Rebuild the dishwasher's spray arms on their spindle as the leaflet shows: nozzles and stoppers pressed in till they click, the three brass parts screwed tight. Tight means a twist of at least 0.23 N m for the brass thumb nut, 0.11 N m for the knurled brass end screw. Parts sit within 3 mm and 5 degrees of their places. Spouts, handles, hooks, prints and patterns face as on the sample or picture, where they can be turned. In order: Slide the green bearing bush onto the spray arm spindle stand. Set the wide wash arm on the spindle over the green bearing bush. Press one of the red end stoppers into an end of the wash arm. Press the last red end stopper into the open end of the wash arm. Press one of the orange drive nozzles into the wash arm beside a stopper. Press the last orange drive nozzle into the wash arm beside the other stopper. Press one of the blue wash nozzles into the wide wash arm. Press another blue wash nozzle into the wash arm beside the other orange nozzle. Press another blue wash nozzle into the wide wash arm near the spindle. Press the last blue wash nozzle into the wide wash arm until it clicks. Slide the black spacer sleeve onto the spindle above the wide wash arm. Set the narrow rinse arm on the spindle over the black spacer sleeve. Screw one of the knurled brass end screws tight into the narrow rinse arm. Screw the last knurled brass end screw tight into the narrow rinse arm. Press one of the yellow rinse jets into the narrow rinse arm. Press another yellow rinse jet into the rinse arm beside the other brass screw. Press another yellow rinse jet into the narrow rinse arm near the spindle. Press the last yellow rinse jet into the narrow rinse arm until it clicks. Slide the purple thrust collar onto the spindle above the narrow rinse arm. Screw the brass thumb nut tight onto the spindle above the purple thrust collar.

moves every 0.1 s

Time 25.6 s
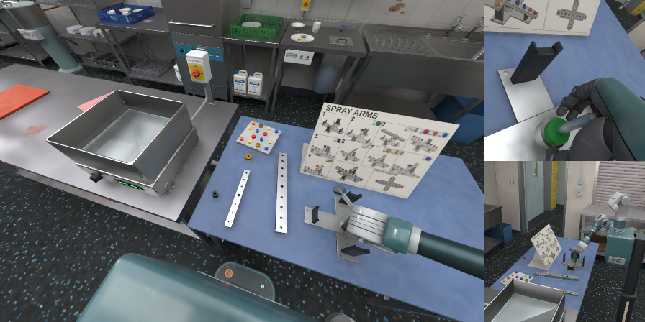C554 R596652289498600502594501534041t515519624i524574625m506575625r490540563l479539559e623560229 E518554

Rr500500502
Rr500500502
Rr500500502
Rr500500502
R499494499
R499486499
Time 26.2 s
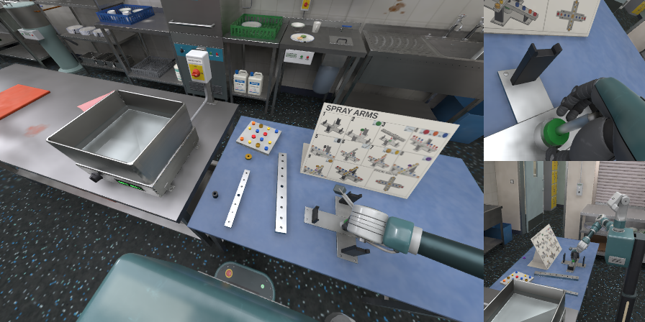C554 R596650289498600502594501534041t515519624i524574625m506575625r490540566l479539559e623560228 E518554

R498473499
R498462500
R499456500
R498456500t500499500i500502500m500501500
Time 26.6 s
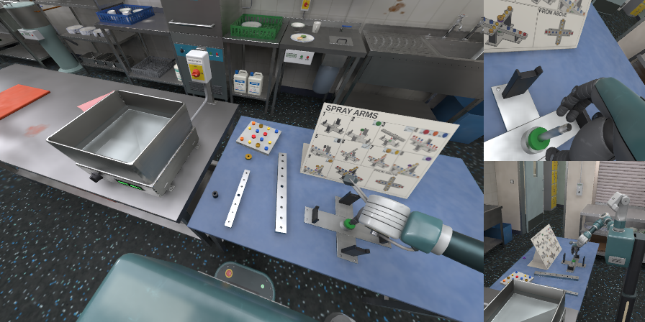C554 R596637289498600502594501534041t515519624i523574625m506575625r490540566l479539559e623556221 E518554

R492469512500503500500t500494500i500507500m500506500
R483487529500507500500
R470503538499510500500
R460513536499511499500e484502577
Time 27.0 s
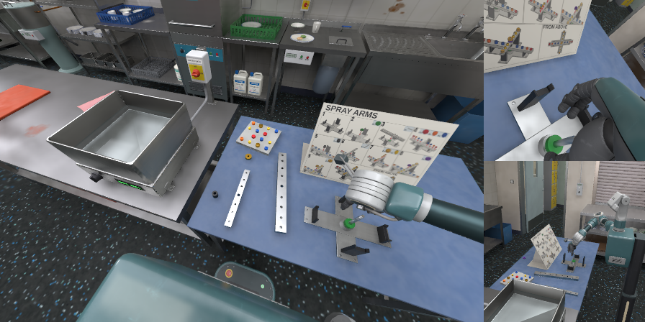C554 R588631300498600502597501524053t515513624i524581625m506581625r490540566l479539559e622554236 E518554

R454517530499511499500e477505575
R451517525500511500500
R450517523500511500500
R450517523500511500500
